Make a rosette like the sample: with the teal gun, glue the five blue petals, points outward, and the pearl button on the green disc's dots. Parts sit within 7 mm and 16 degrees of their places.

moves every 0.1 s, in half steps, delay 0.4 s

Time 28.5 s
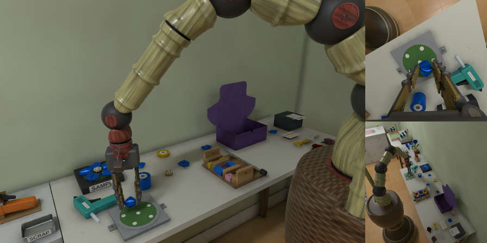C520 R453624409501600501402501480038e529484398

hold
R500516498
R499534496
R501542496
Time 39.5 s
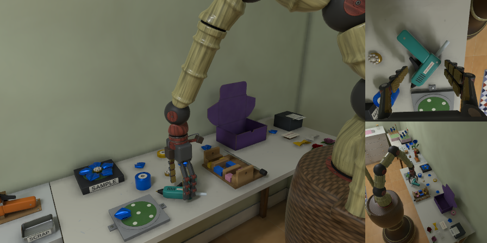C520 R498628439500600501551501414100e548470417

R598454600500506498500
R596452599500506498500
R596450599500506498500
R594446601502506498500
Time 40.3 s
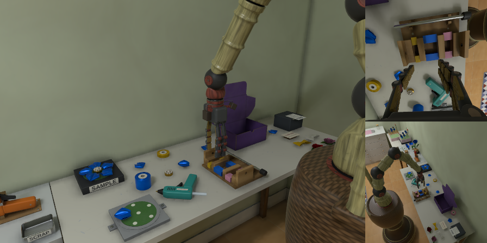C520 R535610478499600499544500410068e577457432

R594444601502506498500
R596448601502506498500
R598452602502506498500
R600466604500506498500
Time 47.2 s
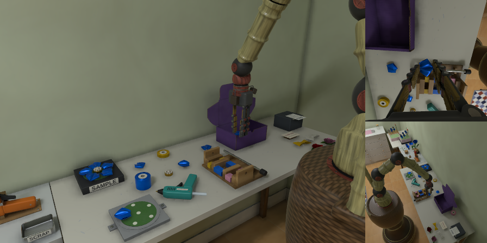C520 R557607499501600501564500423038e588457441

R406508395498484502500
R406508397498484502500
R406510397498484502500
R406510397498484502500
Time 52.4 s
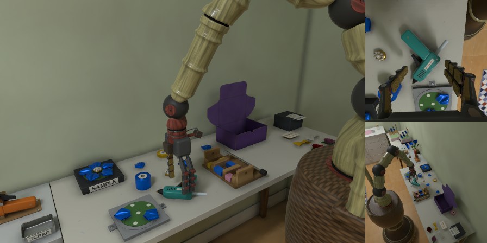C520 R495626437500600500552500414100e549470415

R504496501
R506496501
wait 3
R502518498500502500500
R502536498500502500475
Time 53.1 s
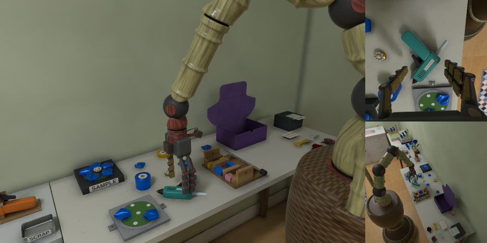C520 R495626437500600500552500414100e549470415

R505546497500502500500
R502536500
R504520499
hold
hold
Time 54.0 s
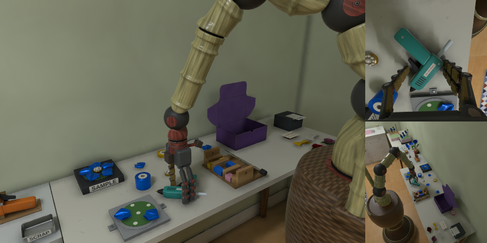C520 R495635437500600500551500414085e545476416

hold
R502480500
R501460496500496498500
R493440479498484484500
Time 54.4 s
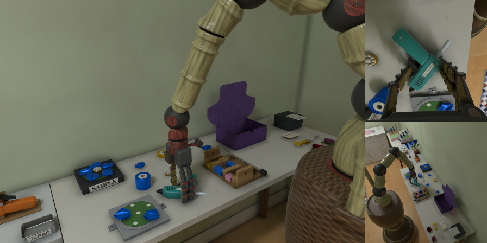C520 R495635437500600500551500414079e545476416

R484432457499468465500
R474432446501458456500
R470440445503458456500
R480466461503470468500
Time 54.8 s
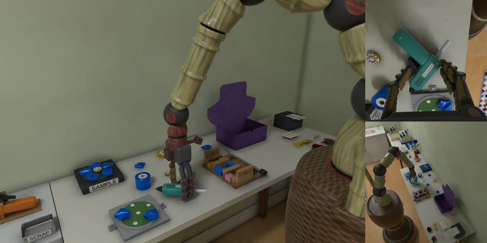C520 R495630436504600500554498416079e546473414

R489492478503484482500
R501504492501494494500
Re478508499
hold
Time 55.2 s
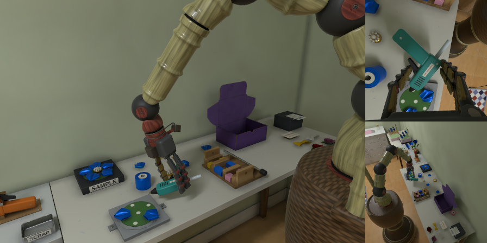C520 R489619426531595506571481432079e537476405

hold
hold
R502506498500500500490
R506516501
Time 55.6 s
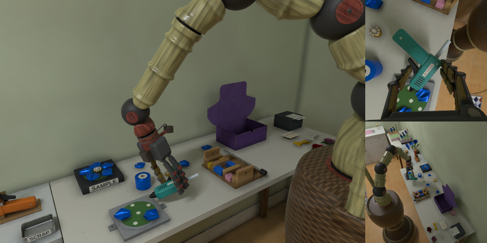C520 R489620425533594507572479434079e535477405

R506514501
hold
hold
hold
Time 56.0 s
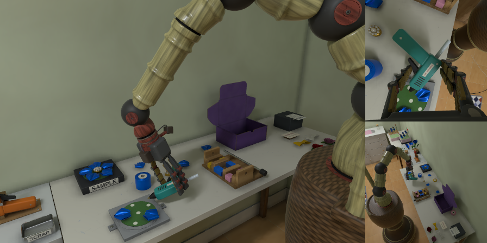C520 R489622425533594506572479434079e534478405

hold
R502496498502500500493
hold
hold
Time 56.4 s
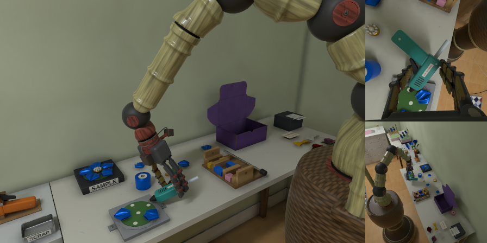C520 R489623425533594506572479434075e534479405

R504494501500500500500
hold
R504496501500500500509
hold
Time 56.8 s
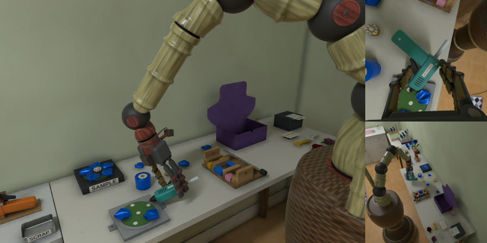C520 R489623425533594507572479434075e534479405

hold
hold
hold
R502494500
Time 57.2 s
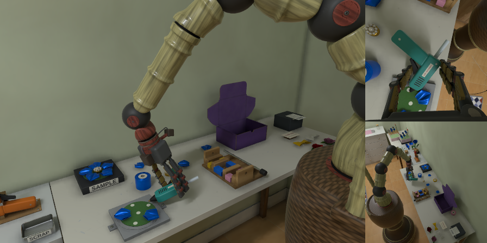C520 R490623425533594507572479434075e534479405

hold
hold
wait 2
R504480501500502502500
R507472507499508508500
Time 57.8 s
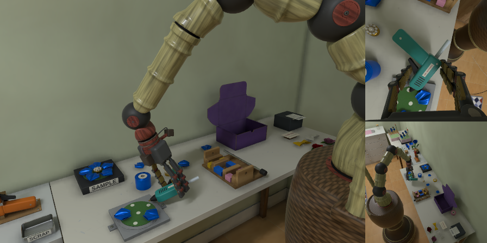C520 R489623425533594507572479434078e534479405

R516492527498522524500
R528528545496536538500
R534550556497544544500
R529550553502542543500
R517546533504528529500
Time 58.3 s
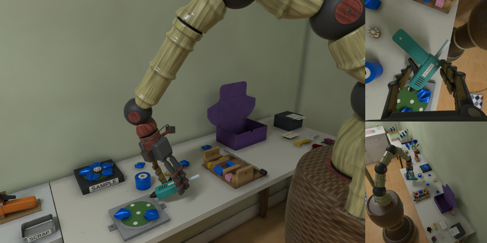C520 R490621427527596504569483430078e538475407

R508540511502512512522
R502526500
hold
R502498500
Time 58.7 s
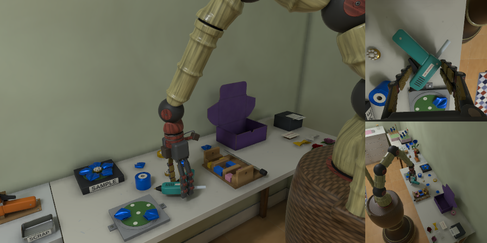C520 R496632437500600500550500414078e545473416

hold
Re489500506
R502496500
hold
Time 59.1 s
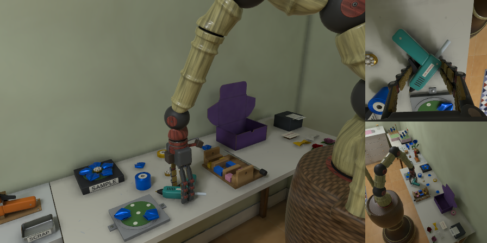C520 R496635437500600500550500413082e544476417

hold
hold
R504474501
R507452507500498500468
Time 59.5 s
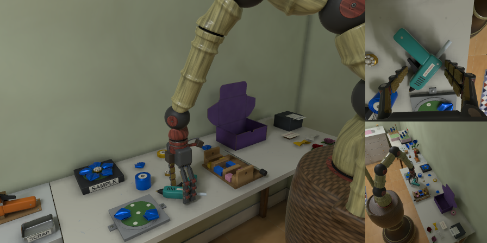C520 R496635437500600500550500413100e543475417

R515434535500496502500
R524436566500494500500
R497450599500492500500
R461470613500490498500
R430488615500488498500
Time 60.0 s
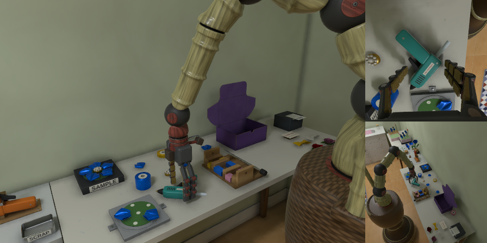C520 R496630438500600500551500414100e548470417

R417494611502488500500
R414496604502490500500
R412494602502490502500
R407500595502490502500
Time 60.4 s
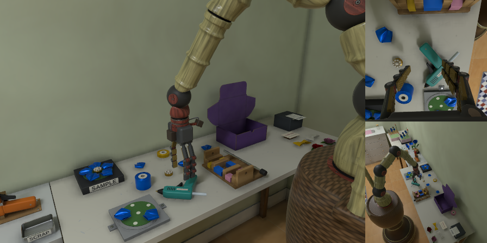C520 R493621457500600499556500417078e549472427

R400504588502490502500
R395512567502488502500
R396516545502490502500
R419518514502492502500
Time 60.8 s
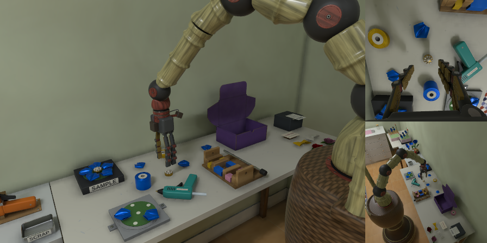C520 R476621479501600499562499422068e541485437

R446512496504494503500
R473504488
hold
hold
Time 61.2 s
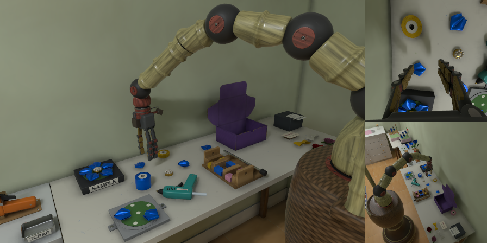C520 R455624492501600499567498426068e531504442

hold
hold
R506518503500506500500
R507538505500510500500
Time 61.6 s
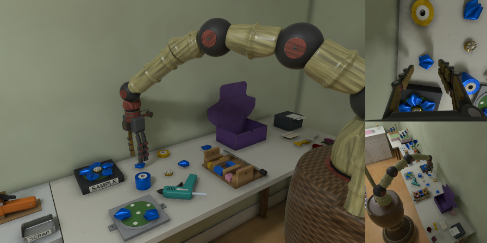C520 R450625490500600500569500428068e529506441

R509548505498510500500
R504538503
R502520500
R505510497502500500469
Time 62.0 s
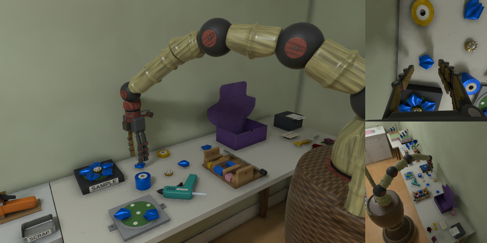C520 R450628491500600500567500426068e528509442

R502500498
R504500499
hold
R504500499
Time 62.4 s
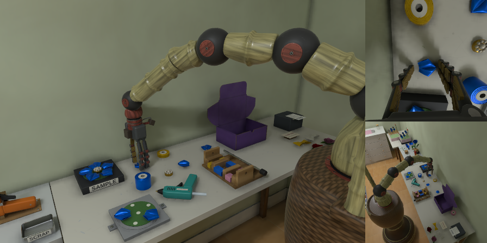C520 R450635492500600500565499424068e528513443

hold
hold
hold
hold
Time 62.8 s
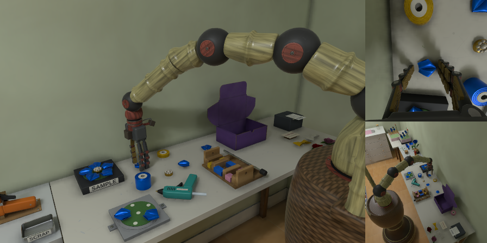C520 R450636492500600501565501424065e528513442

hold
hold
hold
hold
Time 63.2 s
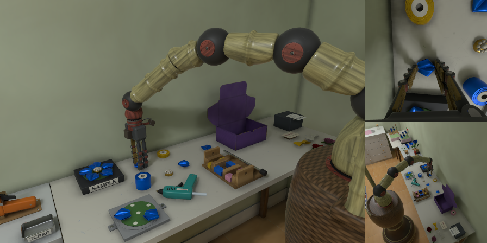C520 R450635492500600501565501424048e528513442

R507484495498498500500
R507460491498494500500
R509422477500478500500
R515398456500458500500
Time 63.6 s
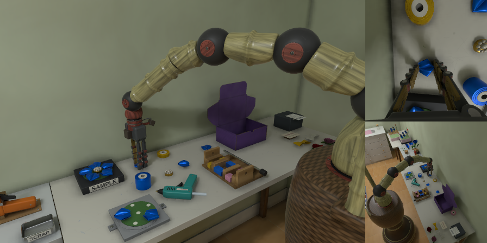C520 R450635492500600501565501424041e528513442

R520386436500442500500
R521388424498434500500
R523402410498428500500
R530422395498426498500
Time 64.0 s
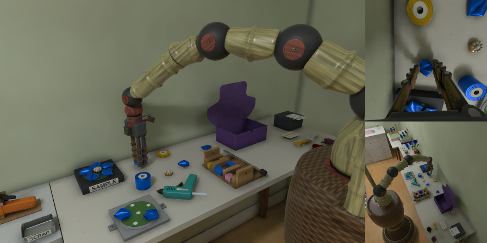C520 R451626489500600500572501431039e530501439

R534448382498426498500
R535470374498426498500
R537500372498428498500
R537522374498428500500
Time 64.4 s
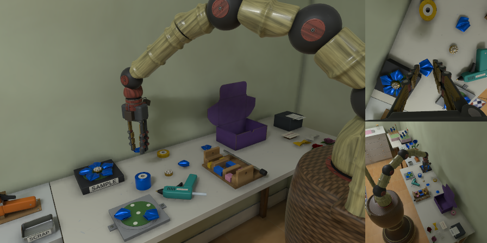C520 R455606473499600500595501470038e537481428

R536548380498426500500
R533562390498428500500
R530574405498432500500
R524574421498440500500
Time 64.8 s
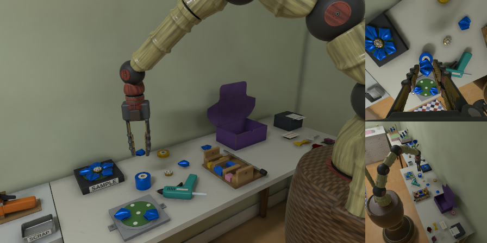C520 R462603448500600501598500520038e541471415

R519560442498454500500
R514542462498470500500
R509518483500486502500
hold
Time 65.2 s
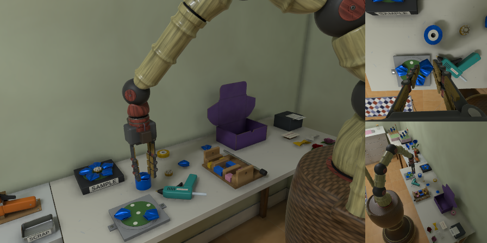C520 R467616427500600501577500564038e539474406

hold
hold
hold
R500516498
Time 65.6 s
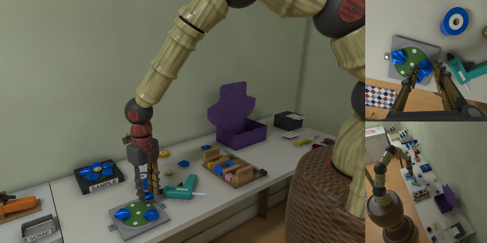C520 R469624420500600501564500577038e537476404

R498534498
R500540498
R500528500500500500518
R504512501
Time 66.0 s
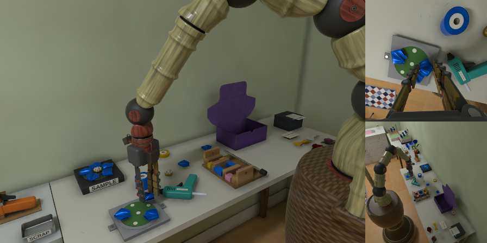C520 R469625420500600500564500577038e536477404

R504502501
hold
hold
hold
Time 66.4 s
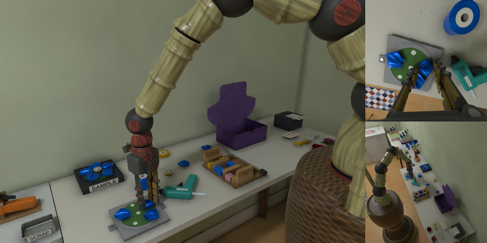C520 R468632420500600500564500577039e533481405

hold
hold
R504476501500504500540
R508454503500512500540
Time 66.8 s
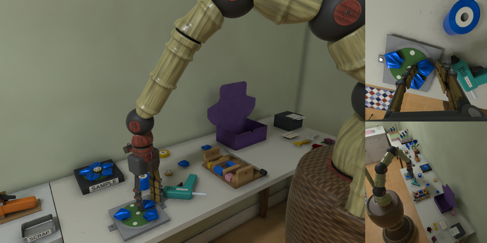C520 R469632420500600500564500577056e533481405

R521444511500542500540
R537454522500574500540
R548468529500596500540
R552476534500602500536
R556488535500604498500
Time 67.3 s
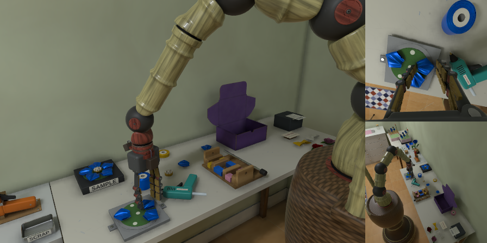C520 R469627421500600500568500573057e537477405

R557494535502604498500
R556502535502604498500
R554508532502604498500
R550516530500600498500
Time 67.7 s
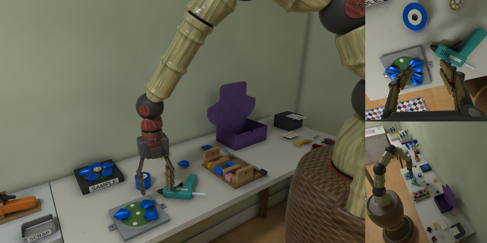C520 R478621426499600499599501516085e543471409

R547518527500592498500
R535516521500572500500
R524510514502548500500
R513506506502524500500
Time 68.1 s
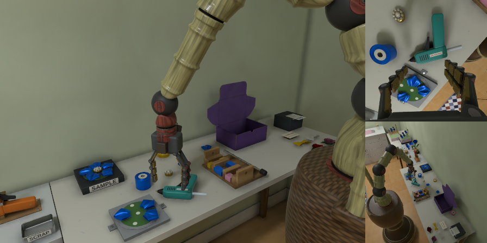C520 R489623433500600500585500447100e547469413

hold
hold
hold
R504516499500502500500
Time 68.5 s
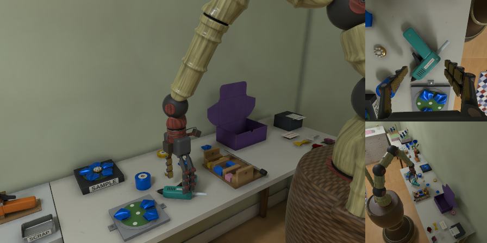C520 R495626437500600500553500415100e548470415

R505534497500504500474
R505544497
R500536500
R502520500
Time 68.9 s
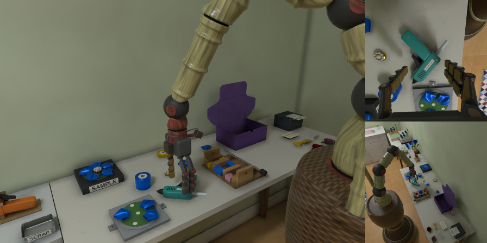C520 R495627437500600500551500414100e548470415

hold
hold
hold
hold
